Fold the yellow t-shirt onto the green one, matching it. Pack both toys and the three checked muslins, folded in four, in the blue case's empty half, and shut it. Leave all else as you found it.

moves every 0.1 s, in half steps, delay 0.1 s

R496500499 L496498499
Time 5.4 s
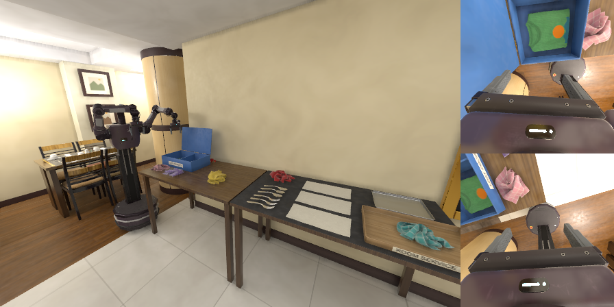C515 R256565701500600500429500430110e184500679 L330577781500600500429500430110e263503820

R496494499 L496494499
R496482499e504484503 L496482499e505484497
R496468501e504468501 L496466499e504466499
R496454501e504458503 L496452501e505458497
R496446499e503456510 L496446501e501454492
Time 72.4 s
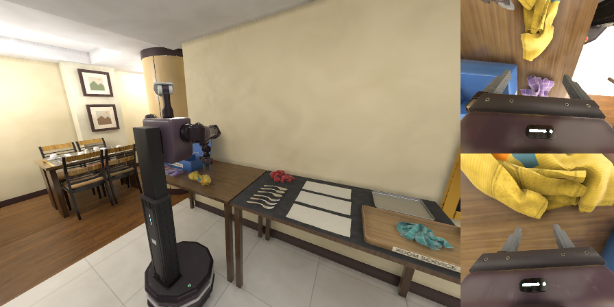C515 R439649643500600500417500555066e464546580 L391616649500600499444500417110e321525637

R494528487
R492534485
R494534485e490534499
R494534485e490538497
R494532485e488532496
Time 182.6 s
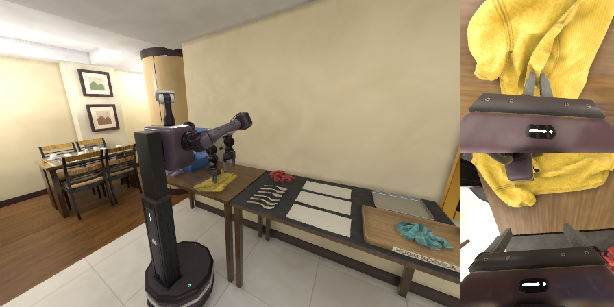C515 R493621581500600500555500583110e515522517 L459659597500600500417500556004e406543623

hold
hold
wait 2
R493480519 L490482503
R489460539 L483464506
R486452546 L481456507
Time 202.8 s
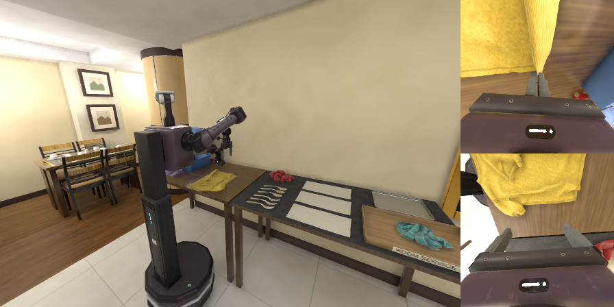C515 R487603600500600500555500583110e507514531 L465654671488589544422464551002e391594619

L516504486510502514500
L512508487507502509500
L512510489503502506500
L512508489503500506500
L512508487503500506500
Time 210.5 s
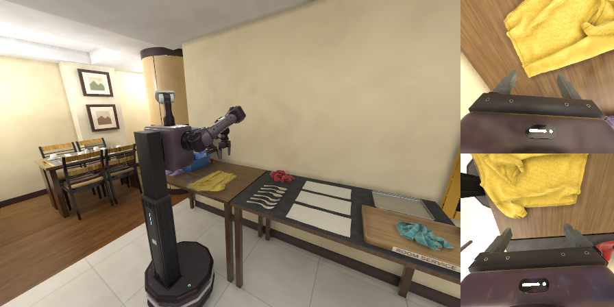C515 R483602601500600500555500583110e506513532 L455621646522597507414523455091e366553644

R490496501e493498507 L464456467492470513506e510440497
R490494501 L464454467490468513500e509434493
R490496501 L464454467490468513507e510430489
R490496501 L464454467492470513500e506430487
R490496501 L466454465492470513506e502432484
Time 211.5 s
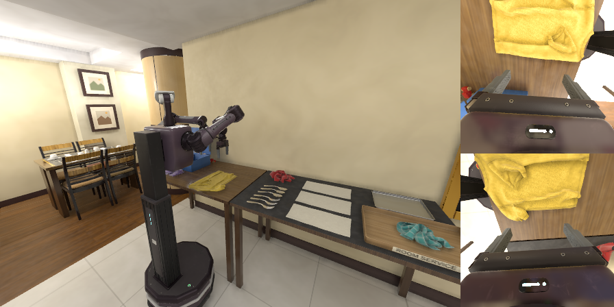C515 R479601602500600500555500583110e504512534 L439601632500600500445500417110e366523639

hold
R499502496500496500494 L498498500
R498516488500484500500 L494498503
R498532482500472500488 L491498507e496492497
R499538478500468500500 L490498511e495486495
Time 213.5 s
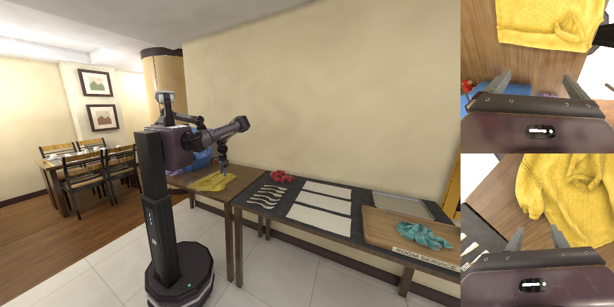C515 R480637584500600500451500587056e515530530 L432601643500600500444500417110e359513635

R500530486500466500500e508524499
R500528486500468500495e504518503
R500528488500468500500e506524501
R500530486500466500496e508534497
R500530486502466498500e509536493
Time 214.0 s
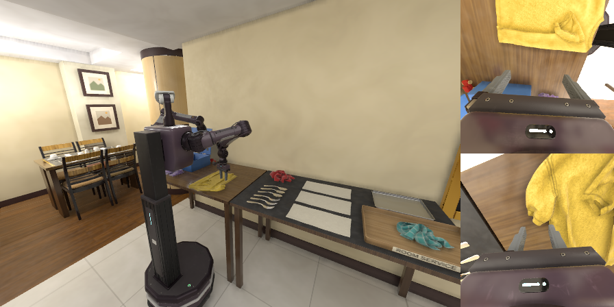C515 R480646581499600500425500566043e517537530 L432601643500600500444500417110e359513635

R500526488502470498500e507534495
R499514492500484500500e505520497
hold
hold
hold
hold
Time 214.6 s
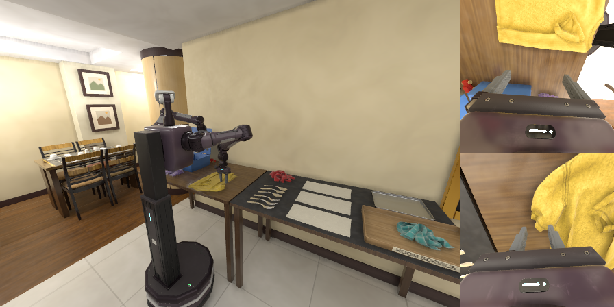C515 R480650579500600500417500555043e518542528 L432601643500600500445500417110e359513635

hold
L500500500
hold
hold
R498502498
R498518498 L498498498
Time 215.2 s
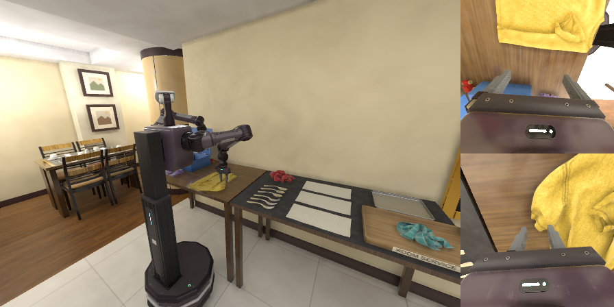C515 R480650579500600500417500555043e518542528 L432601643500600500445500417110e359513635

R499536496500500500497e501530506
R499542496
R501540496
R499530496
R498520498e502524500
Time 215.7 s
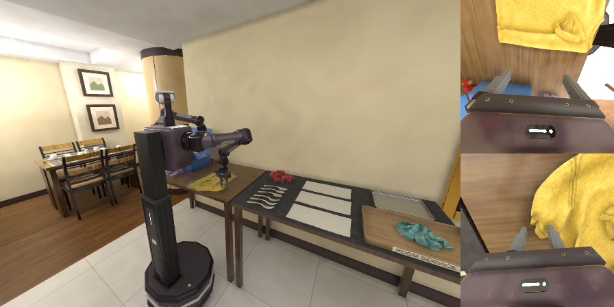C515 R480660578500600500417500556040e518549530 L432601643500600500445500417110e359513635

R498516500e503528496
R498514498e502518498
Re500510500
R498504498500500500461
hold
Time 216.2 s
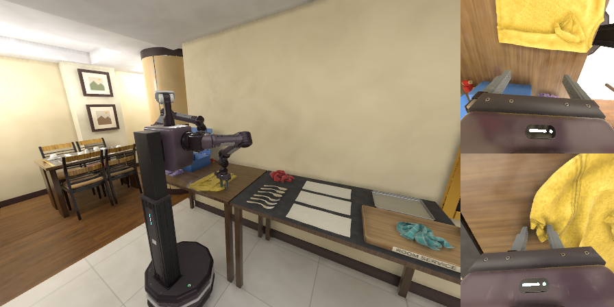C515 R480663579499600501417499555025e518553529 L432601643500600500445500417110e359513635

hold
R503504496
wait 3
R501504496
hold
hold
R498490498
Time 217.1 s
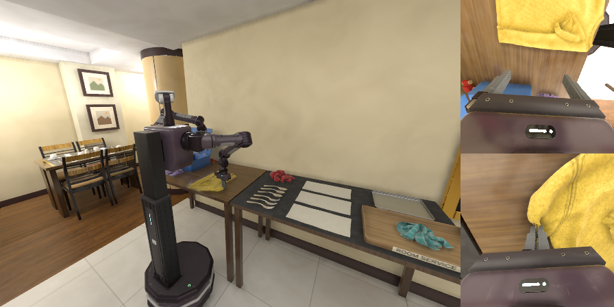C515 R480663579499600500417499555004e518553529 L432601643500600500445500417110e359513635

R496478499
R494470501
R492468503 L496498499
R485472506498500498500 L487498504
R480476511499500496500 L476500511
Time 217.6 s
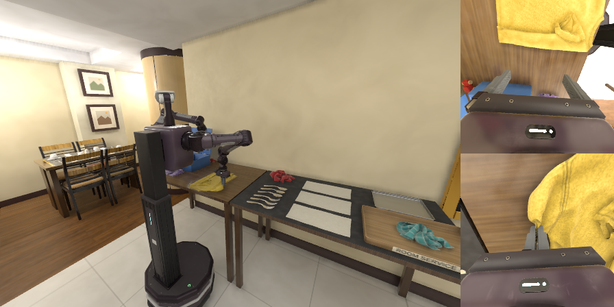C515 R478656580500600500417500555004e518550530 L431601644500600500445500417110e359513635

R476478515499500496500 L472500516
R474478513497500495500 L472500516
R476478511497500495500 L472500514
R476480513497500495500 L476498513
R474484515495500491500 L485498506
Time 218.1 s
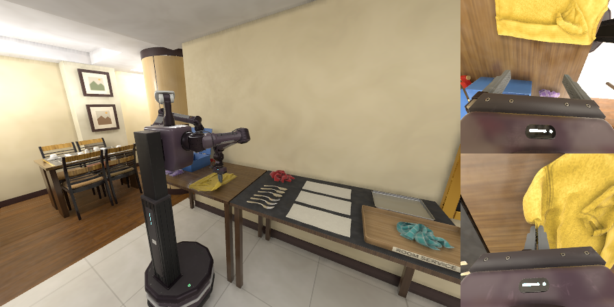C515 R472650584504600497417505555004e514547539 L424601648500600500445500417110e352514636

R469488518492500487500e462486570
R467488520492500487500e452480574
R467490520492500487500e444474573
R469490518490500485500e436472572
R470488516490500485500e430470567
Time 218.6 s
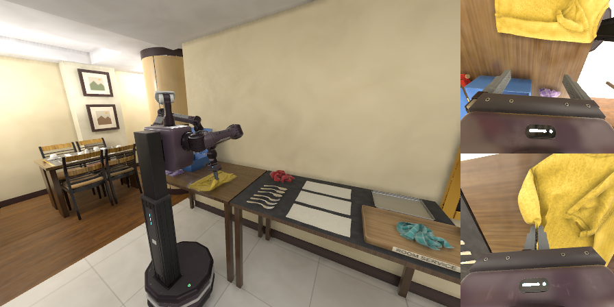C515 R463647590517598489418520554003e501542558 L423601649500600500445500417110e352514636

R472494514492500487500e432476557
R474500515492500487500e435482550
R476504515492500487500e429486547
R476504515492500487500e430490541
R476504515493500489500e433500535 L500498498
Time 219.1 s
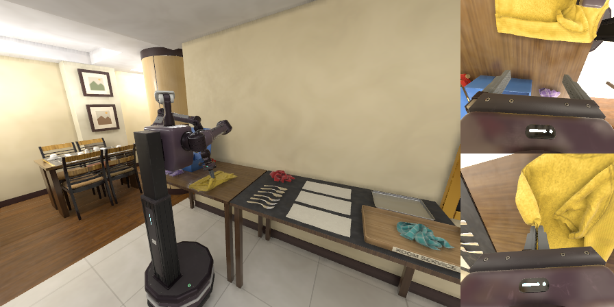C515 R456647595529594481422535552003e481537572 L423601649500600500444500417110e352514636

R476504515493500489500
R476510515495498491500
R474516515
R474518517500500498500
R476516515
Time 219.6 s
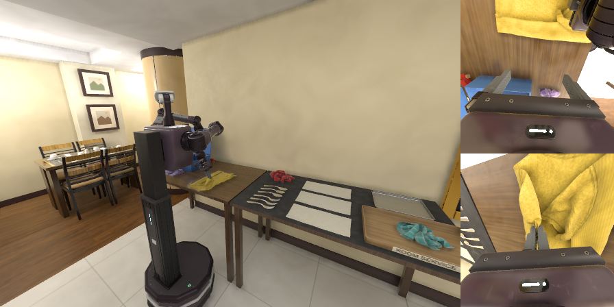C515 R449651600535591477424541550003e468541579 L423601649500600500445500417110e352514636

R487508508
R496502501500500500500
hold
hold
hold
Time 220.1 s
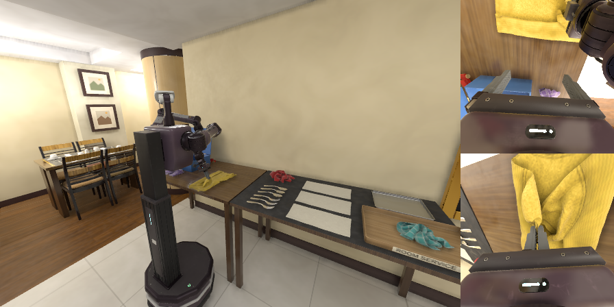C515 R447652601535591477424542550003e465543579 L423601649500600500445500417110e352514636

hold
R503498496
L501498496
R503500496
R503500496
hold
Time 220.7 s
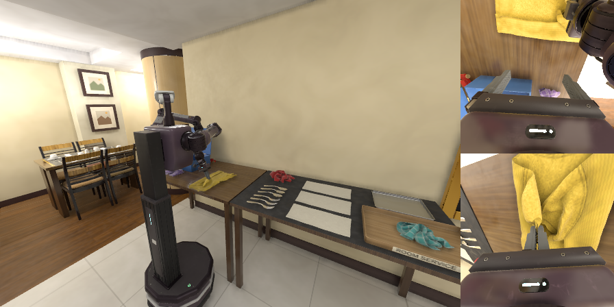C515 R447652601535591477424542550003e466543579 L423601649500600500445500417110e352514636

hold
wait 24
R489504505502500502500
R478510513505500507500
R474512517507500509500
R476510513505500509500
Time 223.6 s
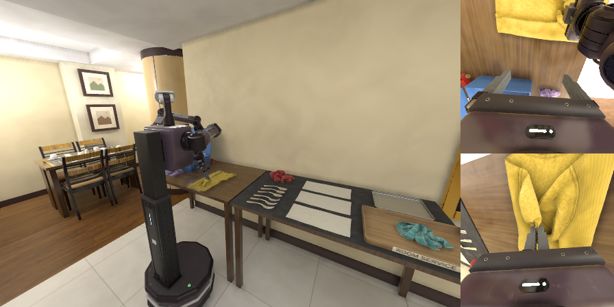C515 R443654604531593480423537551003e465544580 L423601649500600500445500417110e352514636

R487506506503500506500
hold
hold
hold
hold
R498506498
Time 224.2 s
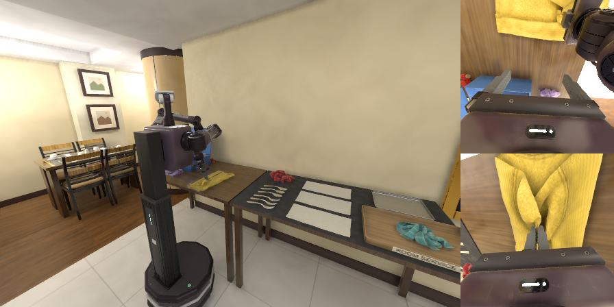C515 R442655605528594481421534552003e466545580 L423601649500600500445500417110e352514636

R496510499500500500522
R498508500
R500502498
hold
hold
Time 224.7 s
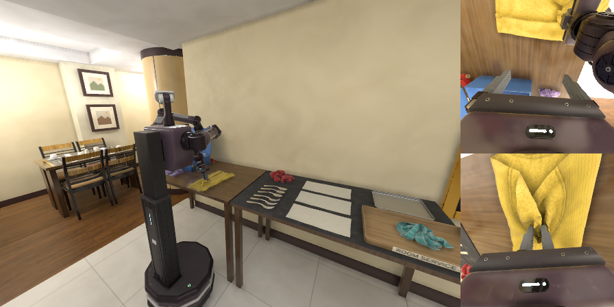C515 R441657606528594481421534552025e465546580 L423601649500600500445500417110e352514636

hold
R500496498502500500500
R496490501505500507500
R489482505508500513505
R487478506510500515500
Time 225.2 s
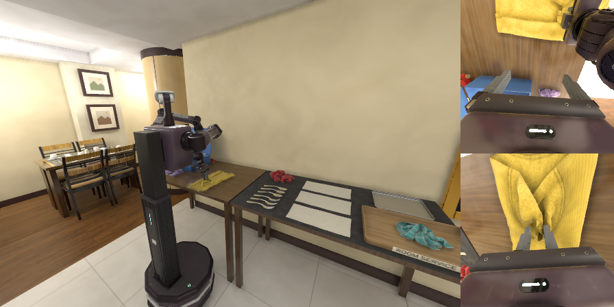C515 R440655606524596485420528553025e468544579 L423601649500600500445500417110e352514636

R489476505510500515510
R499464506512500518500
R511454506513500522505
R518450504515500524500
R525452507515500522500 L505500497
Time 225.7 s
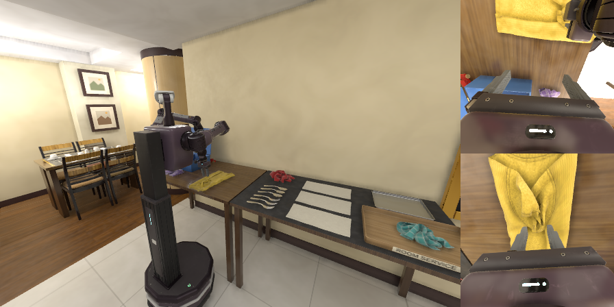C515 R441645609505600497417506555040e485537570 L423601649500600500445500417110e352514636

R547470523511500510500e545478464 L519506496
R570490538508500499503e523488479 L533510496
R579498545506500497500e516496486 L538514499
R583500546507500495500e514496488 L540514499
R583498546509500495500e512498489 L541514497
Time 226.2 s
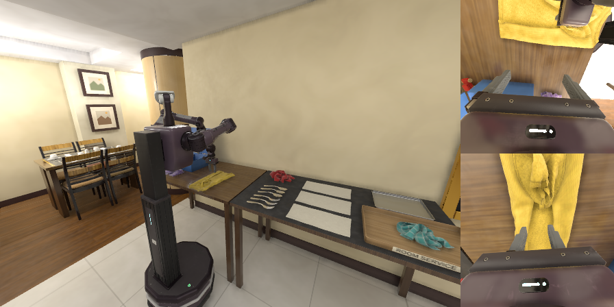C515 R459641619503600505416500555043e494533563 L432605649500600500445500417110e361515636

R581498543509500495503e509502493 L541512495
R581498543509500495500 L539512495
R581498545509500495500 L539512497
R583498546509500495500 L539514497
R581498545509500495504 L539514497
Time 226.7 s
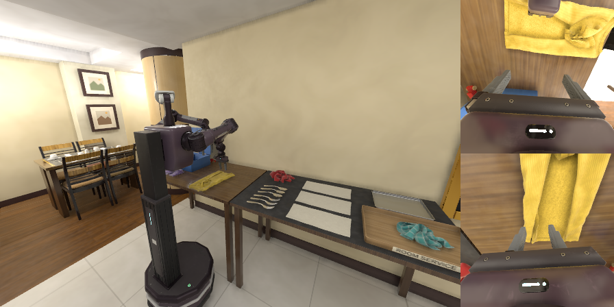C515 R482641632507599513416499555046e496534561 L443609649500600500445500417110e372518635

R581498545509502493500e503530505 L539514497
R573498542507500493500e503540506 L536512499
R545498522505500497500e499522506 L522506499
Re497506504
hold
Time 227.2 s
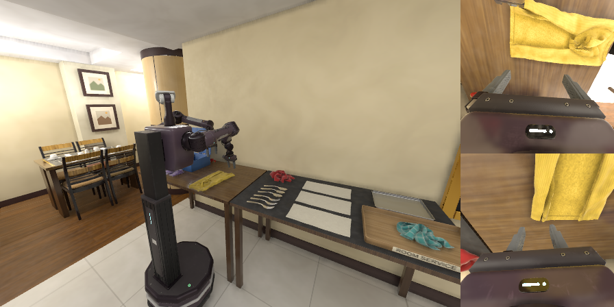C515 R498641641511598518417499555050e497539561 L451611649500600500444500417110e380520634

hold
hold
R500500500 L498500498
R499514504500504500495 L487500504
R495540509500512500500 L467500518e481494504
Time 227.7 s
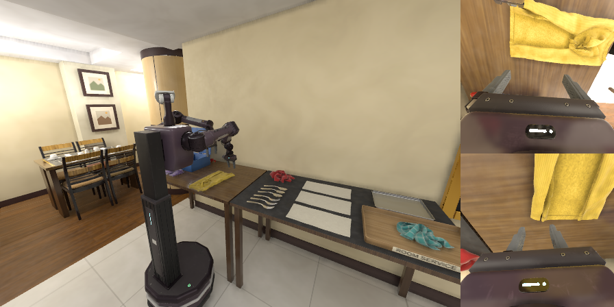C515 R498642641511598518417500556050e497540562 L450611649500600500444500417110e379520634

R492556513500516500490 L454498526e471494506
R492560515500518500500 L450498529
R494552511500514500500 L461498523
R497538504
R500528498502502498500
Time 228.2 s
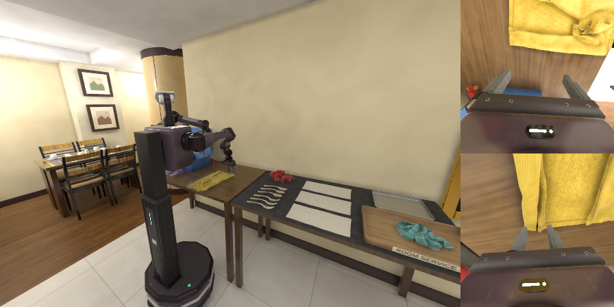C515 R496657645513598515425500566040e491552568 L440611656501600500445500417110e370519636

R501528494
R501520496
R498508498
hold
R500498498500500500490
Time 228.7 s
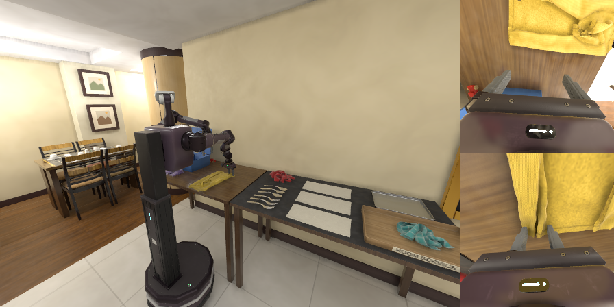C515 R496661645514598516425500566040e490555568 L440611655500600500445500417110e371519636

R501498496500500500490
R499498496500500500490
hold
hold
R500498498500500500490
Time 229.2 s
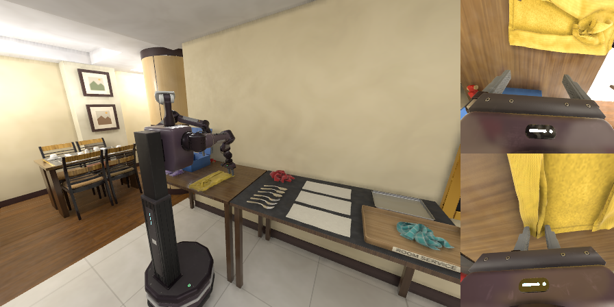C515 R496661645514598516425500566030e490555568 L440611655500600500445500417110e371519636

R500498498500500500490
R499498496500500500490
R499498496500500500490
R501498496500500500495 L498498498
R501498496500500500495
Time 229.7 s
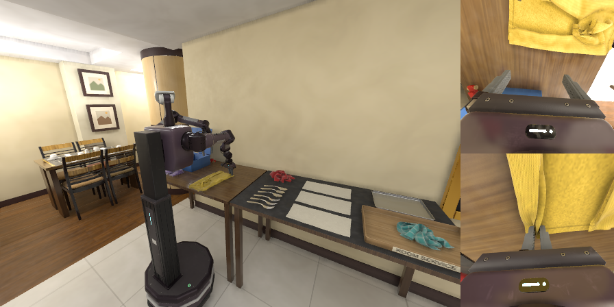C515 R496661645514598516425500566004e490555568 L440611655500600500444500417110e371519636

hold
R498500498
hold
hold
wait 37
R498488500500496498500
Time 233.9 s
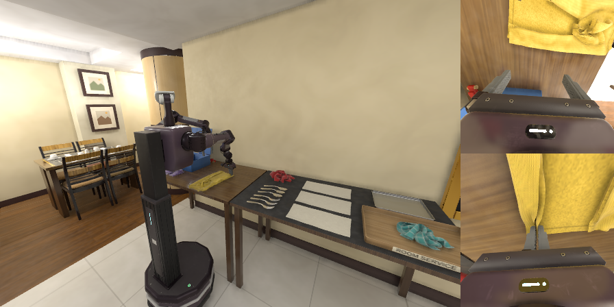C515 R496661645514598515425500566004e489555568 L440611656500600500445500417110e371519636

R495478503499492494500
R493474505499490492500
R491476505497490492500
R491484505495492489500
R489494507494492487500
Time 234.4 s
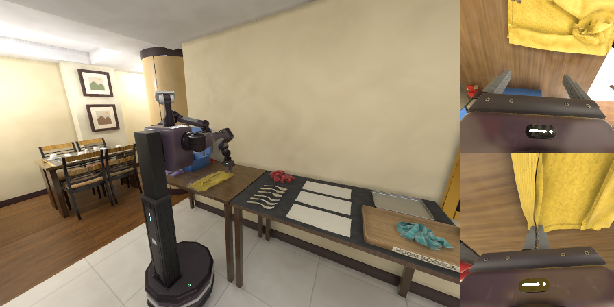C515 R495656647520597515420507560004e486552571 L440611655500600500445500417110e370519636

R487498508492490487500
R487500508494492487500e455524522
R487504506495496489500e459534519
R487506504495498491500e455534518
R489508505495500491500e447538517
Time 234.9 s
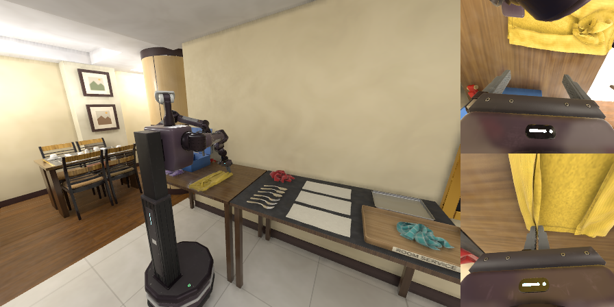C515 R491657650530595510418520554004e475557576 L440611656500600500445500417110e371518636

R489508505495500493500
R492504501
R497500495500500498500
hold
R503498494
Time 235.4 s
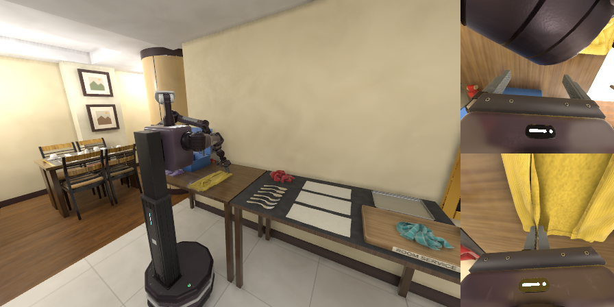C515 R489659651533594508419524554004e469561578 L440611656500600500445500417110e371518636

hold
hold
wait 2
R501496492
R499496490
hold
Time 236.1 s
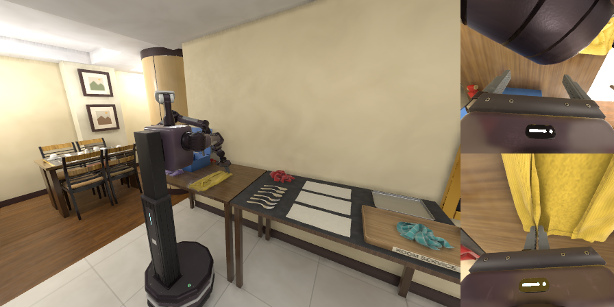C515 R490658651533594508419524554004e470560578 L440611656500600500445500417110e371518636

hold
hold
hold
R496504497
R492508501500500500516
hold
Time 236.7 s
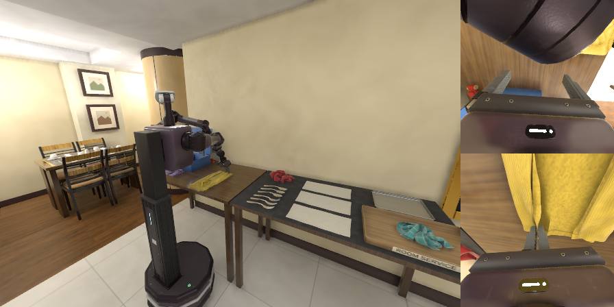C515 R489659651533594508419524554004e468562578 L440611656500600500445500417110e371518636

R499500496
hold
hold
hold
R499496494
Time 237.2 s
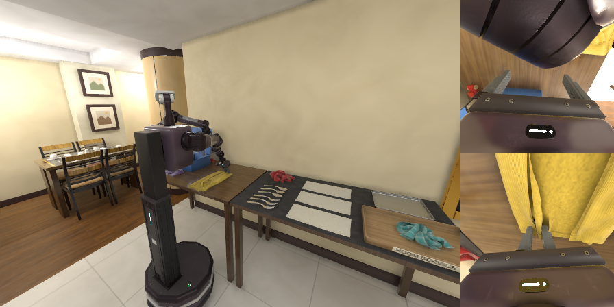C515 R489660651533594507419524554020e467562578 L440611656500600500445500417110e371518636

R494492497503500506500
R490488501508500513500
R488484502510500515500
R488482500510500515503
R492478497512502518500
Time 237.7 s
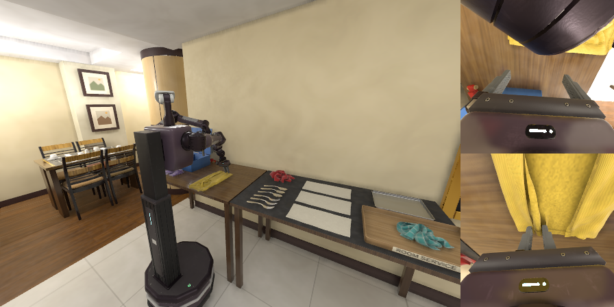C515 R486658653524596513417513555020e476557576 L440611656500600500445500417110e371518636

R497472494511506520507
R499468492509508521500
R497470490509508521510
R497470492509508521500
R498468488509508519507 L499498496
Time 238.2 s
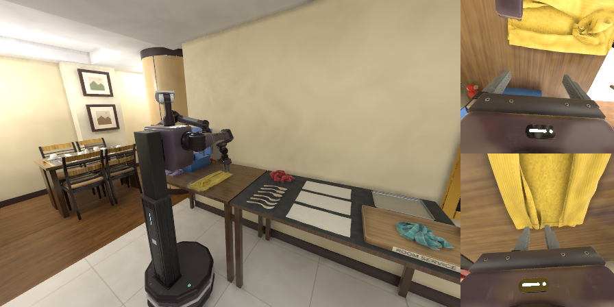C515 R485650652507597522420492560030e492552567 L440611656500600500444500417110e371518636

R495466477504518515500 L495498489
R492466467499528508507 L494496481
R487466462495534505500 L491494479
R487466460493534505508 L491494479
R489466460494534503500 L491494477
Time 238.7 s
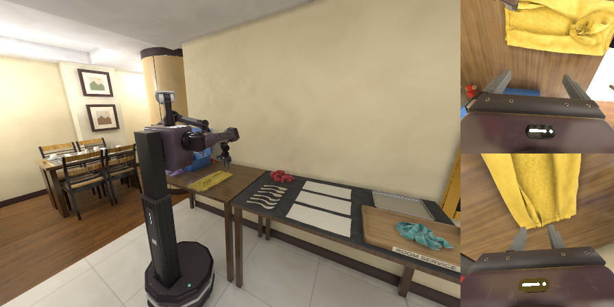C515 R483641644502597523438484577051e500549560 L439611652500600500445500417110e368518636

R489466460494534503507 L493494477
R489466460495534505500 L493494479
R487466460495534505507 L493494479
R487466460494534503500 L493494479
R487466462494534503508e501476496 L491496477
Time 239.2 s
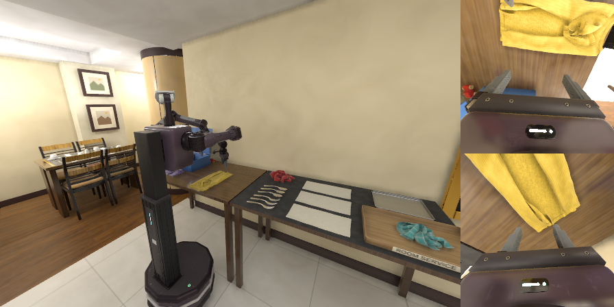C515 R480632634504598517467486593066e504546555 L437609646500600500445500417110e366517636

R487466462495532505500e503464490 L491496479
R487466460495532505507e504464488 L491494479
R487466460493534505500e501466490 L493494477
R487466460493534505507e499468492 L493494477
R487466460494534503500e499466490 L493496479
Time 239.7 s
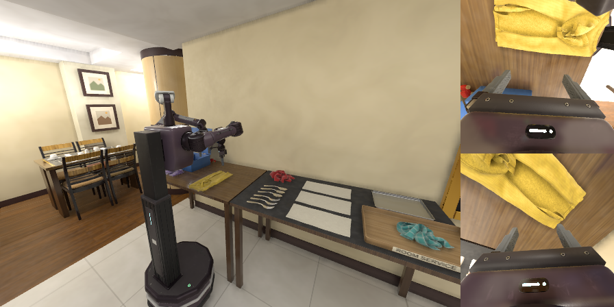C515 R476622623504599510500490599087e505536551 L435608641500600500445500417110e363516636

R487466460495534503507e498462488 L493496479
R487466460495534505500e498464486 L491494479
R487466460493534505508e498468486 L491494477
R487464462493534505500e498468486 L493494477
R487466462495534503507e498466482 L493496479
